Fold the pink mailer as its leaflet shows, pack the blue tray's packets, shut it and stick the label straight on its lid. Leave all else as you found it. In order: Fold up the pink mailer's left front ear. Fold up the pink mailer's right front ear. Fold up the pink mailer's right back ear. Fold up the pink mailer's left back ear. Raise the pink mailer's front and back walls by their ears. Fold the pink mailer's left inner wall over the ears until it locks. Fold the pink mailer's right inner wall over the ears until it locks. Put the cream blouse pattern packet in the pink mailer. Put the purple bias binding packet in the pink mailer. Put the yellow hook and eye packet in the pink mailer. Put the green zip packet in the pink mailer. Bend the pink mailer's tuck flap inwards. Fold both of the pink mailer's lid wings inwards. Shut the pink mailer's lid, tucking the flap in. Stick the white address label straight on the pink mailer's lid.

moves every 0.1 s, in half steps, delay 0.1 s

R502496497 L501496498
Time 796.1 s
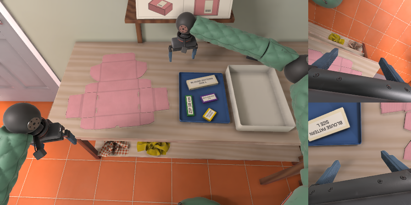C559 R532685430500600500401500486110e645646374 L408667308500600500401500485110e371667201

E490499
E465496
R503498500 E432491
E403487
E389485
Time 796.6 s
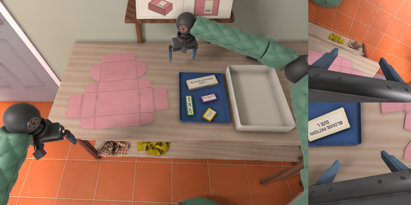C559 R533685430500600500401500486110e645646374 L408667308500600500401500485110e371667201

E392486
E414489
E447493
hold
hold
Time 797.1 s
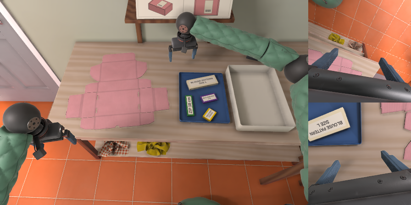C559 R533685430500600500401500486110e645646374 L408667308500600500401500485110e371667201

hold
hold
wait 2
B499501502
B496505512
R500496496 B490510529
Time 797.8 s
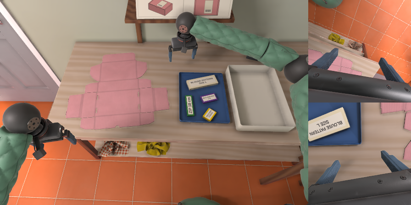C559 R531685429500600500401500485110e642646374 L407667307500600500401500485110e371667197

B485515544
B483518550
B483518549
B488513537
B494507520
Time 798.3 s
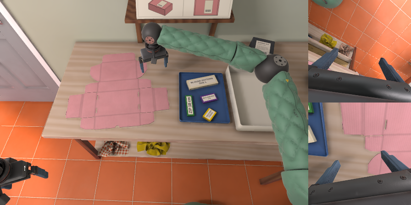C559 R492684412501600500405501470110e613646375 L388668272501600500405501470110e370668162

L511494508
hold
hold
hold
hold
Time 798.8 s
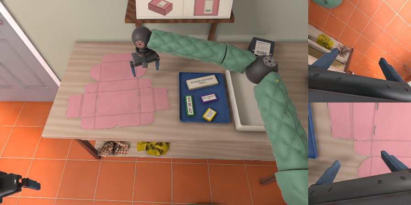C559 R485686409500600500406500467110e606646375 L386667266500600500406500467110e370667154

hold
hold
hold
hold
hold
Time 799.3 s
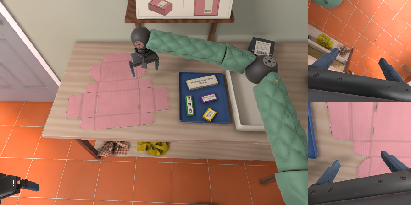C559 R485685408500600500406500467110e606646375 L386667266500600500406500467110e370667154

hold
hold
L502498500
L500498500
L500498500
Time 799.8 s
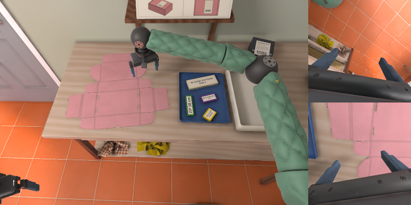C559 R485685408500600500406500467110e606646375 L385668266500600500406500467110e370667154

L500498500502498498500
L498500500
L496500501
L498500502500498498500
L498500502502498498500e498506508
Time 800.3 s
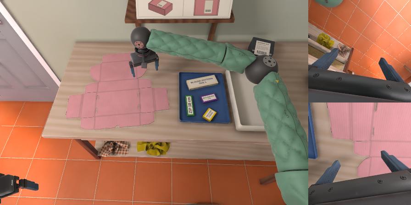C559 R485685408500600500406500467110e606646375 L384668266501600501406501466110e370668153

L496502501502498498500e498508508
L493502503502498498500e498504508
L495502505502498498500e498500508
L495502505502498498500e498500508
L493504503502498498500e499504506
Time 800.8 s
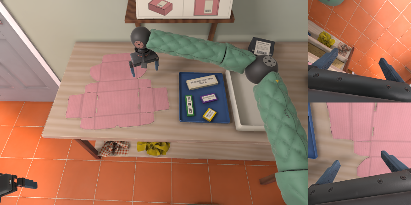C559 R485685408500600500406500467110e606646375 L382670267503600503407504464110e370671154

L491506502502496498500e499506506
L491506506503496496500e498504508
L493506507503498496500e498504508
L493506507505498497500e499510504
L493506507505496497500e499508506
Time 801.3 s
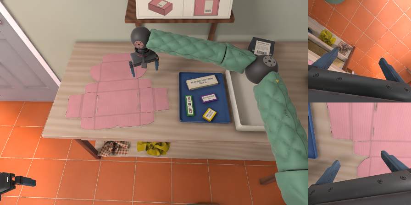C559 R485685408500600500406500467110e606646375 L379672269506600505408507462110e370674154

L492508509e497506505
L490508510503498496500e498506512
L489510512503498496500e498510512
L491510513505496497500e498508508
L491512513505496497500e498510510
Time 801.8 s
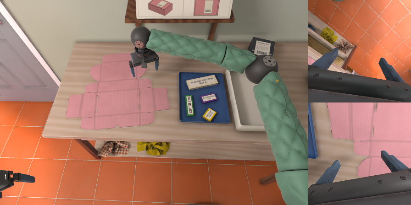C559 R485685408500600500406500467110e606646375 L376676272509599508409512460110e370678156

L491510515505498497500e498510512
L493510517503498496500e496508511
L493512517503498496500e497510516
L492512519505498497500e497510516
L492512519505498497500e497508514
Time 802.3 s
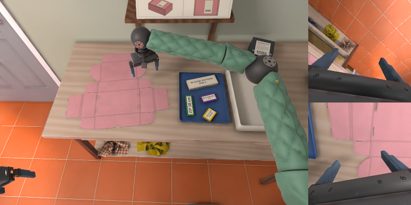C559 R485685408500600500406500467110e606646375 L373680277513598512411517458110e370683159

L494514521503498495500e496512520
L493512523505498495500e496508520
L493514523505498497500e496508520
L495514526505498497500e496506522
L496512528505498497500e495506524
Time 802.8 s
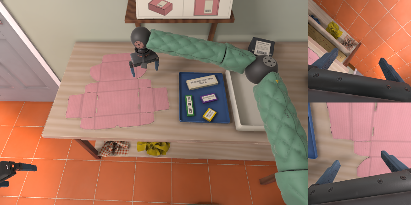C559 R485685408500600500406500467110e606646375 L370685285517597516413522457110e370689164

L498512530e493504525
L498512530503500496500e493502525
L500510533505500497500e495506527
L500510533505500497500e496510532
L501512535505500497500e495508534
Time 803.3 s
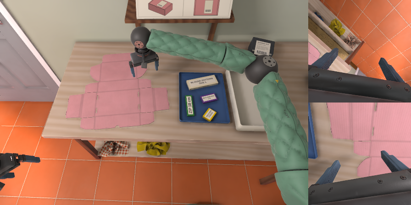C559 R485685408500600500406500467110e606646375 L369689293520596519413526457110e369692169

L501510537e495508538
L502510539504500499500e494508540
L504508540
L504506540504502499500
L504504542e495510544
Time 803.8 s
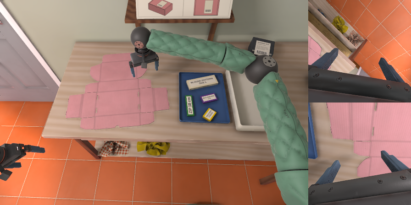C559 R485685408500600500406500467110e606646375 L369693305522595522414529459110e367694180

L506504542e495506544
L508502542504502501500e497508546
L510502543504502499500e499514547
L512502543e498512551
L513500545502502500500e499512557
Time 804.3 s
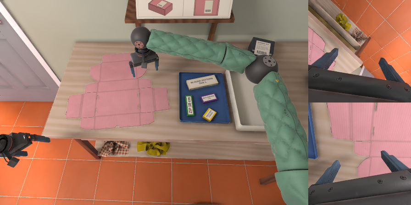C559 R485685408500600500406500467110e606646375 L371695316523595523413531460110e366694187

L515498546502504498500e499508555
L521500549500504498500e500510559
L524500552500506498500e502510564
L528502554501506496500e503510566
L531506557499506496500e505508568
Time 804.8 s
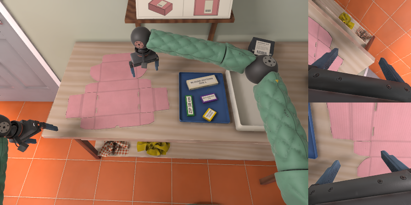C559 R485685408500600500406500467110e606646375 L375696330526594522412532464110e366694201

L533510560499508496500e508510575
L537510562499510496500e509508577
L539510563499510496500e509502575
L539510563498510498500e509496575
L539510561496510499500e511492576
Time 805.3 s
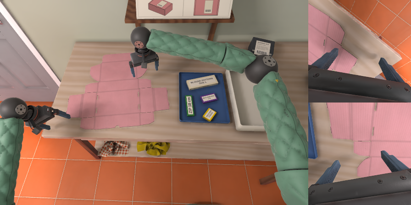C559 R485685408500600500406500467110e606646375 L386700350532593517411536472110e367693222

L542510564496508499500e513490578
L541506561498508500500e514486574
L538504554498508502500e515484570
L538500554498508502500e517482571
L537500552497508504500e517478569
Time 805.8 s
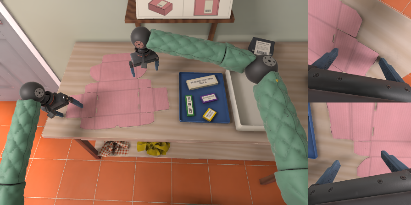C559 R485685408500600500406500467110e606646375 L395702365533594512409535477110e369689236

L535498550497508504500e517476567
L533494547499508504500e518474565
L530494545499508506500e519472561
L530492543499506506500e520470561
L527490540497506505500e521470557
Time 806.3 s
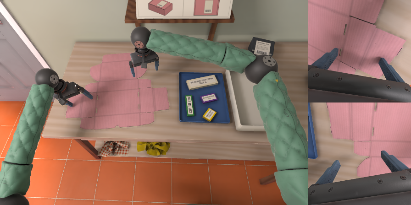C559 R485685408500600500406500467110e606646375 L404703379530595507406531484110e373681251

L523488537498506508500e522472555
L521488537498504508500e522470553
L522486533498504508500e522468551
L517486530498504508500e522470545
L515484527498504508500e523470547
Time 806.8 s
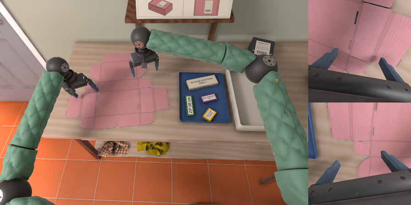C559 R485685408500600500406500467110e606646375 L409700389524597503404524488110e377671263

L511484525498502508500e522468543
L510482522500502508500e521472539
L508482520500504508500e521476537
L507484518498502508500e521474537
Re488512500 L505484517499502506500e520476533
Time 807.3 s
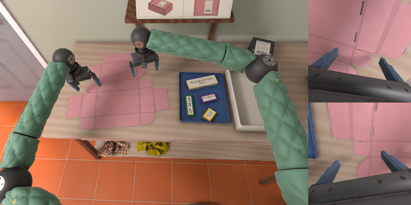C559 R485685408500600500406500467110e606646375 L411697396517599501402517490110e381661270

L503484515501502506500e520482533
L500482512501500506500e518478530
L500484510501500506500e517482526
L500484510501500506500e517486526
L500488508499500506500e519492528
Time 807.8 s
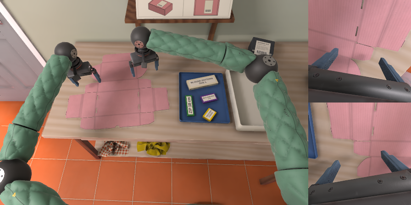C559 R485685408500600500406500467110e606646375 L411693400511599501401511491110e384653275

L500486508499502506500e518486522
L499488506e516494522
L499488504501500504500e514498521
L502488502e513496519
L502492500500500502500e513500517
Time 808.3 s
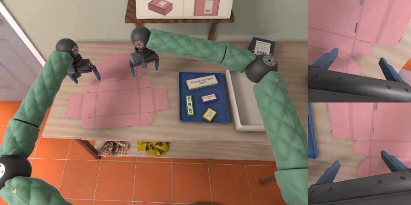C559 R485685408500600500406500467110e606646375 L411691402507600501401507492110e385649276

L500494500500500502500e513504519
L502496500e513506519
hold
hold
hold
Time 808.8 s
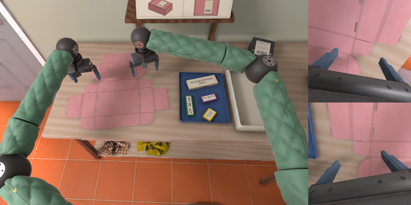C559 R485685408500600500406500467110e606646375 L410691402506600500401506492110e385647277

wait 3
L503494496
hold
L505494497
hold
hold
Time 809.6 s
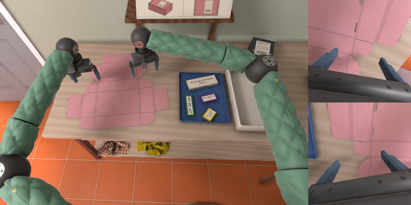C559 R485685408500600500406500467110e606646375 L411690402506600501401506492110e385647277

hold
R493504464500510500490
R483512429500518500500
R478516416500522500500
R479514420500522500500e480512500
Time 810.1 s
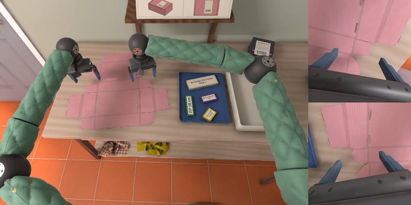C559 R482687398500600500403500476100e606647375 L411690402506600501401506492110e385647277

R481512429500518502500
R485510440500516502500
R490508457500512500500
R493502472500508500500
R499500485
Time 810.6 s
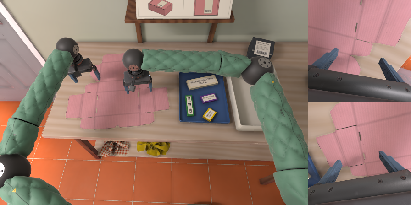C559 R478691383500600501400500491100e604648375 L411690402506600501401506492110e385647277

R501498494
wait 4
R503496496
R505494497
hold
hold
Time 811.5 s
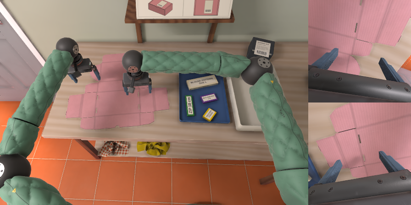C559 R477691381500600500400500492100e603649375 L411690402506600501401506492110e385647277

hold
R502518498 L502508498500500500490
R502538500 L502520500
R502546500e494528501 L502526500
R502546500 L502526500e509520516
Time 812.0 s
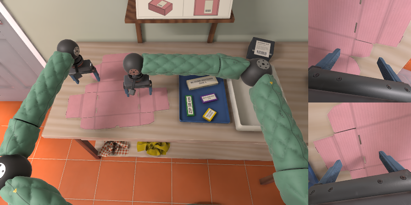C559 R477696382500600500400500492100e603651375 L411694402506600500401506492100e385649277

R502544500 L502526498e509514516
R502540500 L504522499e509516516
R502534498 L504526499
R502518498 L502522500
R502514498 L500512500
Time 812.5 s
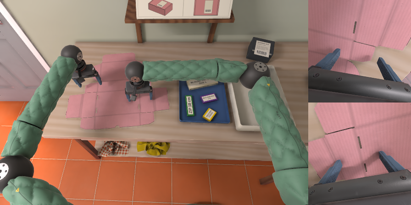C559 R477708382500600500400500492100e604656376 L411702402506600500401506492100e385652277

R502512498 L502500500
R502512498
R502516498 L502496498
R502518498
hold
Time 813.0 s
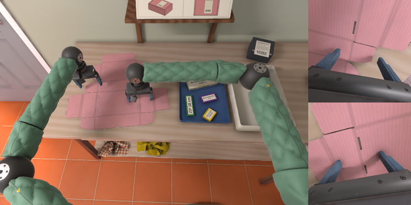C559 R477709382500600501400500492100e604657376 L411703402506600501401506492100e385653277

hold
hold
L504514499500502500500
L504530499
L504530501
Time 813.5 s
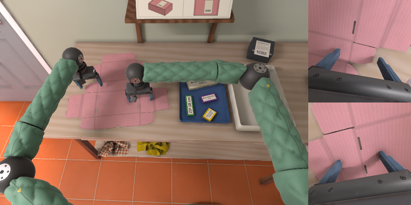C559 R477709382500600500400500492100e604658376 L411705402506600500400506493100e385654277

L504516501
L506504499
L509500498
L513500498
L512498500
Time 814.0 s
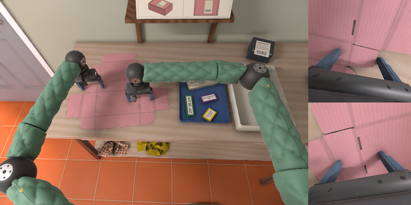C559 R477709382500600500400500492100e604658376 L412709403506600501400506493100e385656278

L510492500
L506486499
L506476499
L508470500e511490516
L512466500e511484514
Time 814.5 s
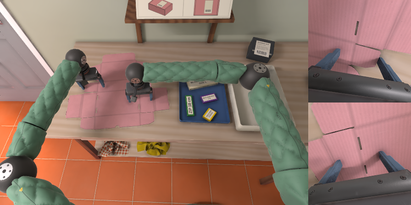C559 R477709382500600500400500492100e604658376 L413705403506600500400506492100e386654278

L516464499e513490519
L520464500
L524468501
L528470502
L530470502
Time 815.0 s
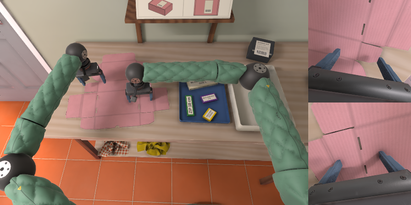C559 R477709382500600500400500492100e604658376 L418698403506600500400506492100e387651279

L533476500
L536482501
L540492502
L540500504
L542508502e518502524
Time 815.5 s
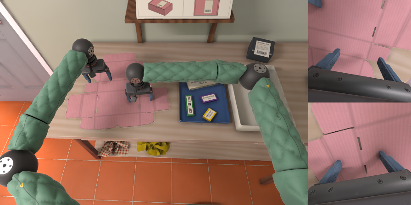C559 R477709382500600500400500492100e604658376 L427694404506600500400506492100e389649282

L544510503e518504524
L546516503
L545524501
L543532500
L534538503
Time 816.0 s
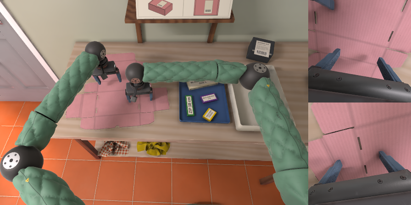C559 R477709382500600500400500492100e604657376 L439699405506600500400506492100e391651285

L522544502
L510536500
L502506498
L496474497e507490507
L478446496e502478500
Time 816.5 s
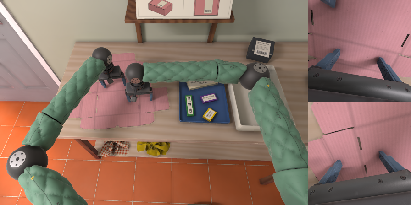C559 R477709382500600500400500492100e604657376 L442705405506600500400506493100e392654287

L458438496e497480493
L436454495e492490488
L429482488e487504483
L444500454e471508462
L467508420
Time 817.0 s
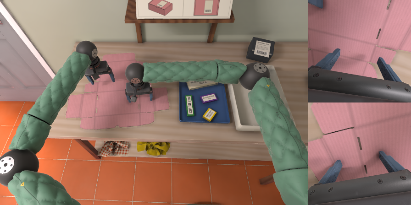C559 R477709382500600500400500492100e604657376 L427697402507600501401507492100e389650282

L476508404
L481508402
L482510405e460514427
L482510405e462510423
L480510404e466510424
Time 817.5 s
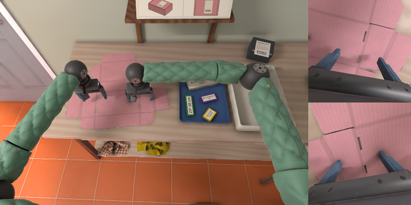C559 R477709382500600500400500492100e604658376 L421700377506600501400506492100e375652260

L480512404e469514422
L484508417e475514432
L486506428e482510446
L490504447
L494502466
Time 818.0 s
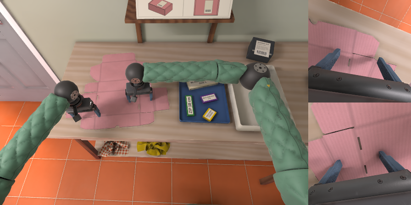C559 R477709382500600501400500492100e604657376 L415703354506600501400506492100e366654237

L499498485
L501498496
hold
hold
L504512499
L509526498500498500500
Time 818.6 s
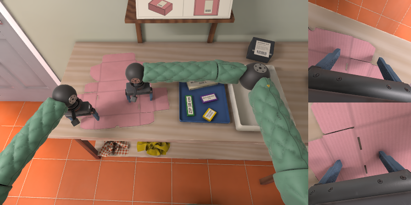C559 R477709382500600500400500492100e604657376 L415704351506600501400506492100e365655233

L509526498
L506516499
L506506501
L508500500
L510500500
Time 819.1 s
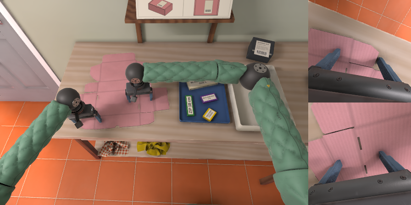C559 R477709382500600500400500492100e604657376 L416709351506600500401506491100e365657234

L512498500
L510492500
L506486501
L508478502
L510470500
